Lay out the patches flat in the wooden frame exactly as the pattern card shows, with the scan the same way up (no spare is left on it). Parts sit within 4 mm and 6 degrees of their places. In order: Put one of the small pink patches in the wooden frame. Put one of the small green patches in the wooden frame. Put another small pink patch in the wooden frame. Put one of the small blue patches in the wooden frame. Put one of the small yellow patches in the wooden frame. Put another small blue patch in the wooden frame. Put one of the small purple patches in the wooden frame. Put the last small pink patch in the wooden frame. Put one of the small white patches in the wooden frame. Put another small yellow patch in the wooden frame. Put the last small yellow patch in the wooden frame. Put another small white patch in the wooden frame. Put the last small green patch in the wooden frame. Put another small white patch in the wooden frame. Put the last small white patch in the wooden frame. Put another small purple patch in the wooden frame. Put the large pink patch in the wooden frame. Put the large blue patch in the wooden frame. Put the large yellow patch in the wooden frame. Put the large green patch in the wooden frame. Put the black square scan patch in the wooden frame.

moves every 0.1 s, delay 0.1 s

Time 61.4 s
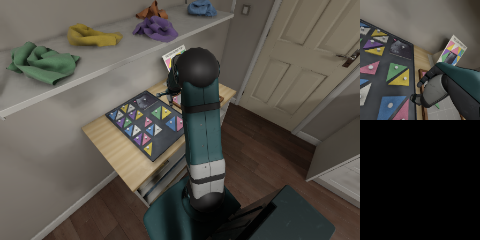C549 R482653412502600491477509597011t515528624i515565625m506543574e507544322

R448494456503487502500
R454494461503488502500
R463495469503490502500
R474497478502493502500
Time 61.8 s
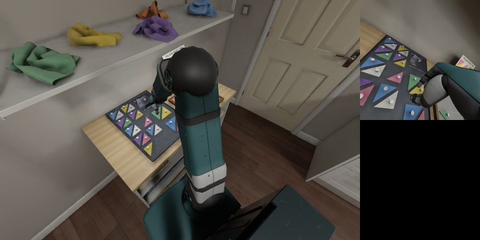C549 R462650395501600498459502591011t515528624i515565625m506543574e503539311

R484499488
R491500494
hold
hold
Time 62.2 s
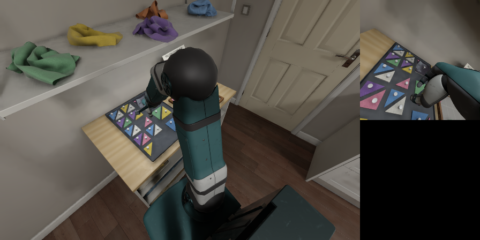C549 R455650389500600500454500589011t515528624i515565625m506543574e502538308

hold
hold
B496500496
B484500485
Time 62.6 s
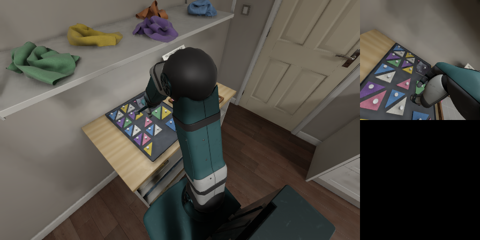C549 R455650389500600500454500589011t515528624i515565625m506543574e502538308

B467501471
R503498498 B454502459
B448502454
B451502457
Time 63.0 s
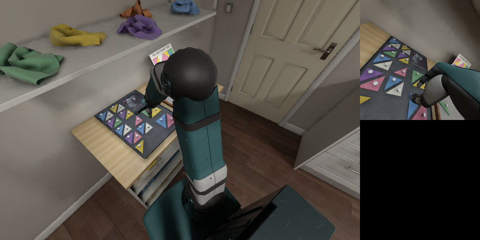C549 R455650389500600500454500589011t515528624i515565625m506543574e499538310

B461501466
B478501480
B493500491
R497501502 B500500493
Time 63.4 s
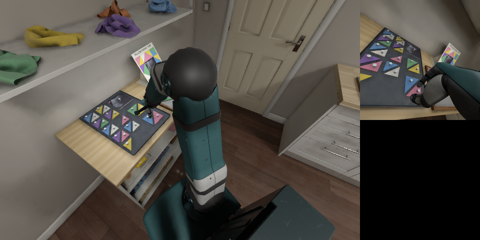C549 R454649389499600500454500589011t515528624i515565625m506543574e501538308

B501500485
R501499499 B500500475
R502500500 B500500466
B500500459
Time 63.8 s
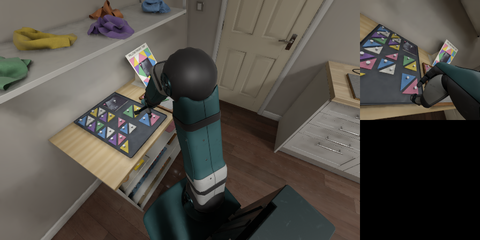C549 R455650389500600500454500589011t515528624i515565625m506543574e501538307

R500500501 B500500452
B500500445
B500500438
R501500500 B500500432
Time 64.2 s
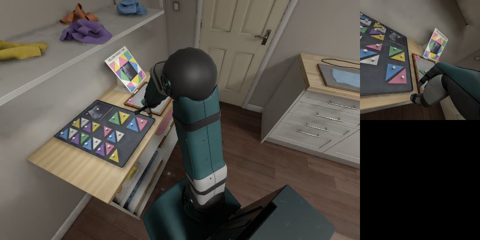C549 R455650389500600500454500589011t515528624i515565625m506543574e501538307

B500500427
R501500500 B500500422
B500500419
B500500417
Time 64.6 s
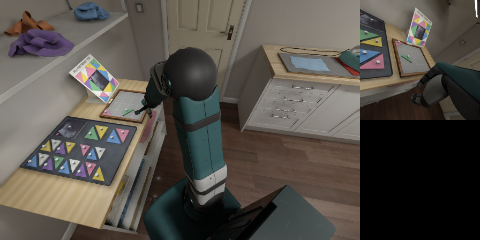C549 R455650389500600500454500589011t515528624i515565625m506543574e501538307

B500500415
B500500413
B500500413
B500500414
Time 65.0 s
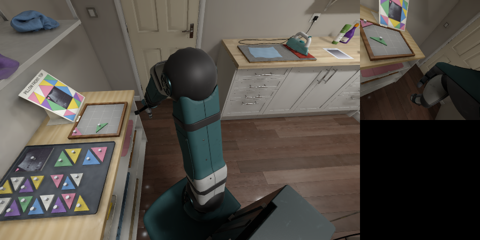C549 R455650389500600500454500589011t515528624i515565625m506543574e501538307

B500500416
B500500419
B500500422
B500500426
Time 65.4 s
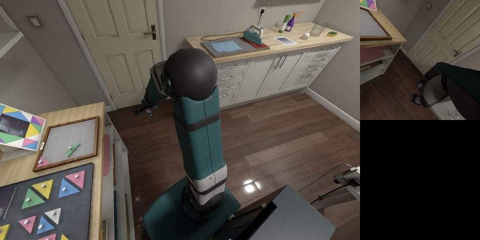C549 R455650389500600500454500589011t515528624i515565625m506543574e501538307

B500500431
B500500437
B500500443
B500500450
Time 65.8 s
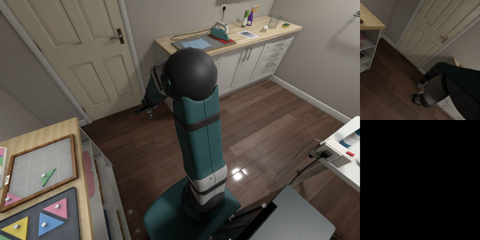C549 R455650389500600500454500589011t515528624i515565625m506543574e501538307

R500500500 B500500458
B500500466
B500500474
R500500500 B500500482
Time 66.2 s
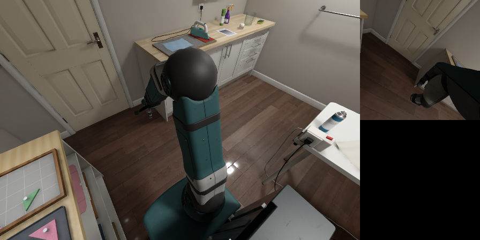C549 R455650389500600500454500589011t515528624i515565625m506543574e502538307

B500500490
R499500499
hold
hold
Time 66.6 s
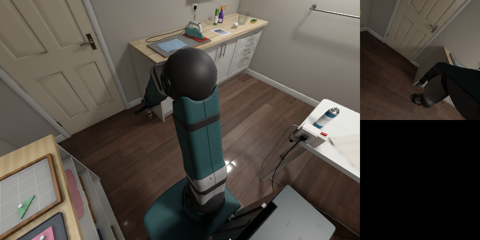C549 R455650389500600500454500589011t515528624i515565625m506543574e502538308

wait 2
B502500505
B506500513
B510500523
B514500532
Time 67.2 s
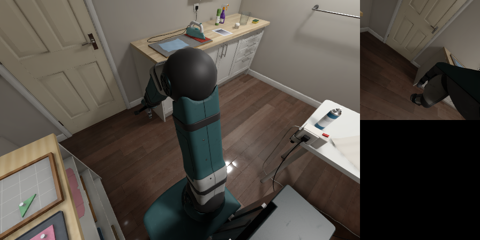C549 R454650389500600500454500589011t515528624i515565625m506543574e502538308

R499500500 B518501541
B522501549
B525501556
R499500500 B528502562
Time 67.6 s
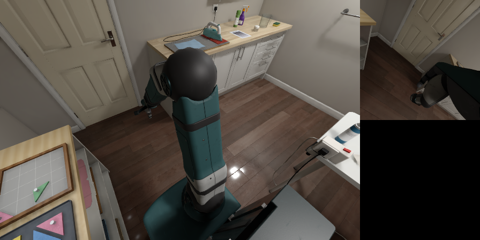C549 R454650389500600500454500589011t515528624i515565625m506543574e502538308

R499500499500500500500 B531502569
B533502573
B535502577
B536503582
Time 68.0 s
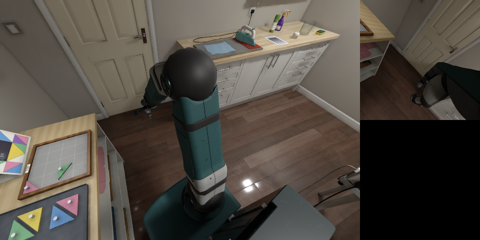C549 R454650389499600500454500589011t515528624i515565625m506543574e502538307

B537503584
B538503584
B538503584
B538503585
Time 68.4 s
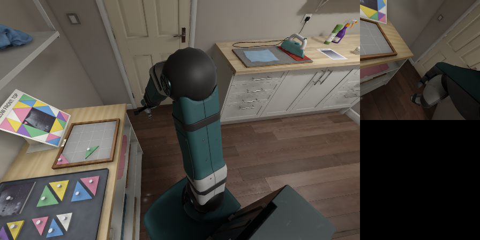C549 R454650389499600500454500589011t515528624i515565625m506543574e502538308

B537503583
B536503579
B534503576
B532503571
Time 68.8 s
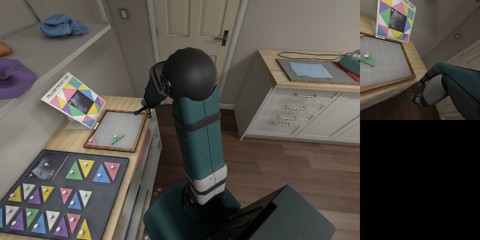C549 R454650389500600500454500589011t515528624i515565625m506543574e502538307

B529502565
B527502558
B523502551
R500500500 B520502545
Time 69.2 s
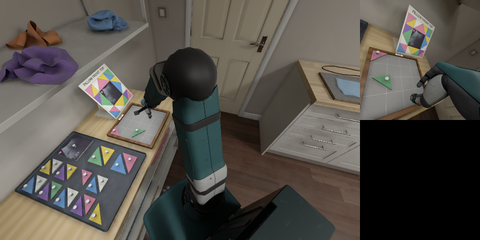C549 R454650389500600500454500589011t515528624i515565625m506543574e502538307

B516501536
B513501528
R501500500 B509501519
B504501511
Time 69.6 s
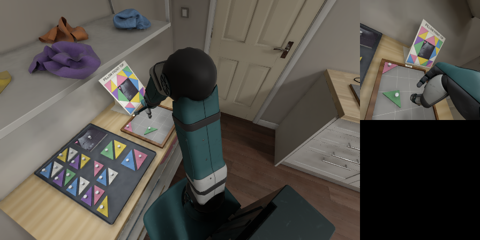C549 R454650389500600500454500589011t515528624i515565625m506543574e502538307

R501499500
hold
hold
hold
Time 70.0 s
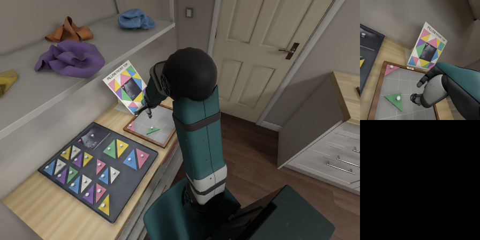C549 R454650389500600500454500589011t515528624i515565625m506543574e502538308

hold
hold
hold
R500507501498500499500 B500500500
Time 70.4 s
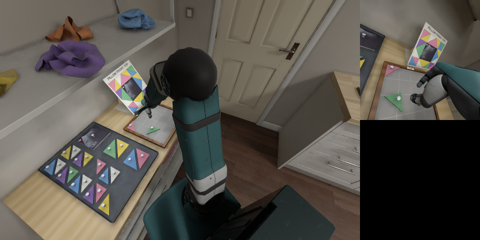C549 R455650389500600500454500589011t515528624i515565625m506543574e502538308

R499516502496500498500
R498527504494500497500
R498535504493500496500
R498540505492500495500
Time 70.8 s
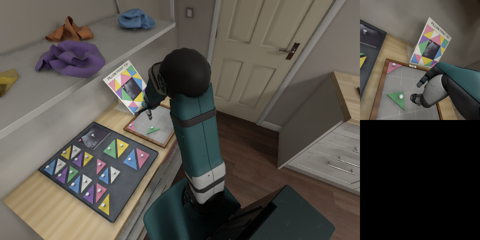C549 R454656390502600495454506589011t515528624i515565625m506543574e499540313

R498542505491500495500
R498537505492500495500
R499529504494500496500
R500517502496500498500
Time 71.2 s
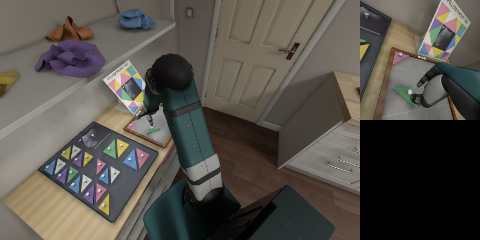C549 R454672391509598482455520587011t515528624i515565625m506543574e493549325

R500509500
hold
R500501500500500500500
hold
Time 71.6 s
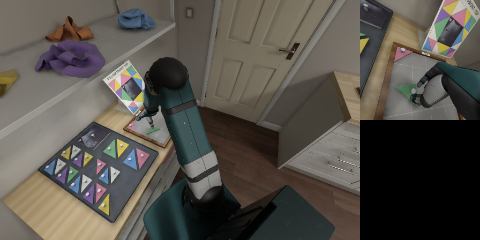C549 R453677392511597479455524586011t515528624i515565625m506543574e491552329

hold
R500505500
R500510500
R500513500
R500511500t500504500i501495500
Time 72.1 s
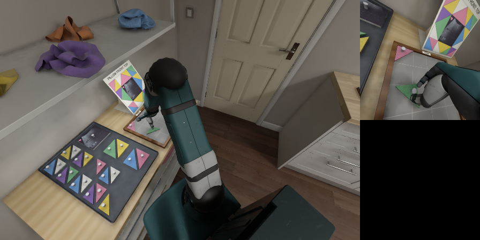C549 R453679392511597479455524586011t515528624i515565625m506543574e490553330

R500507500
R500503500t500504500
R501502500t500504500i500495500
Ri500495500
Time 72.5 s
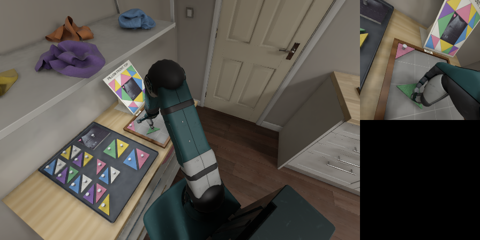C549 R453683392511597479455524586005t515532624i516561625m506543574e489555332

Rt499504500i500495500
R500500500t500502499i501498499m500500499
Ri500498499m500500498
Rm500500497
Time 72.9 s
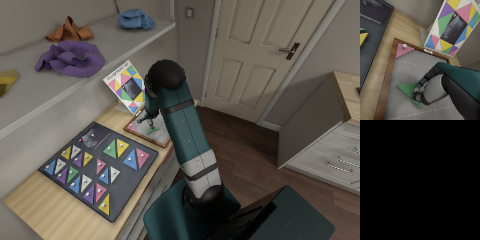C549 R454683392511597479455524586003t515533624i516559626m506543574e489555332

R500498500m500500497
R499489503
R499480510500501500500
R496480529500503500500
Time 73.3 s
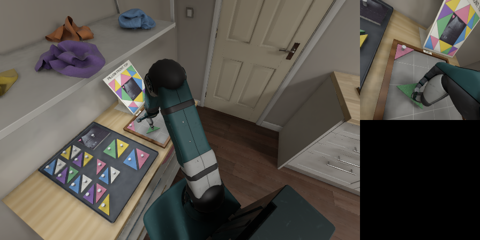C549 R453680392511597479455524586003t515533624i516559626m507544571e490554331

R493487548500504500500
R491496562500505500500
R491499566500505500500
R491500567500505501500
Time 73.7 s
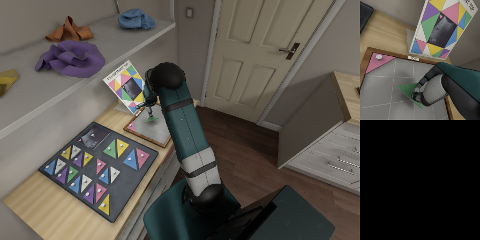C549 R451676413510597477460525588003t515533624i516559626m507544571e490560337

R491500567500505501500
R491503565501504501500
R492506559501503501500
R495515540501502501500
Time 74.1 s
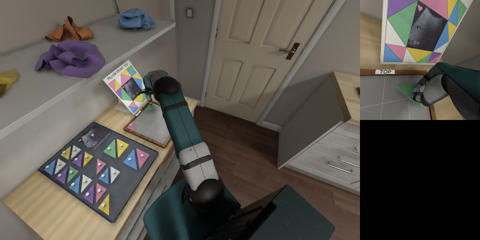C549 R447676440508597476466525591003t515533624i516559626m507544571e487579351

R498522521
R500517508
R500508502
hold
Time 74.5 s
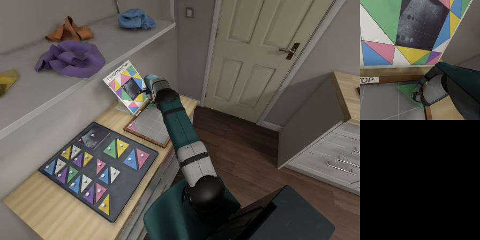C549 R446683448507597476467525591003t515533624i516559626m507544571e486596357

R500501500
R500501500
hold
hold
R499500502500502501500
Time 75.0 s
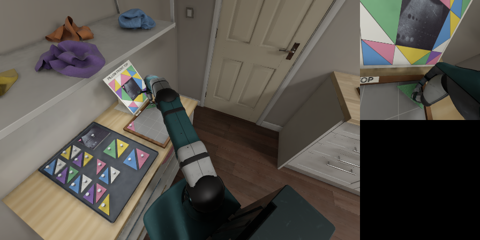C549 R446683448507597477467524591003t515532624i516559626m507544571e486596357

R499500505500503501500
R498501506
R498501506500502501500
R499501504
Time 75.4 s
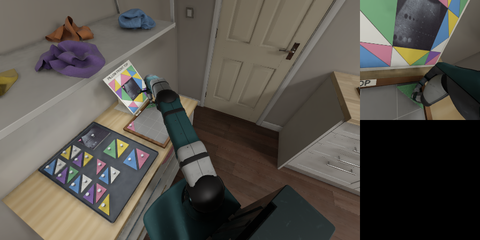C549 R445683450505597477469524592003t515532624i516558626m507543571e486599358

R500500503
hold
hold
hold
